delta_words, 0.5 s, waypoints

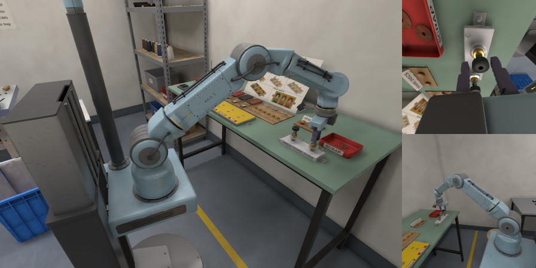R 442 450 719, 0 100 0, -69 0 -73, 36. Base. Camera 1386, -2 52 86, 100 3 0

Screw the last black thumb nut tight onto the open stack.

R left 19 away 3 ccw 66
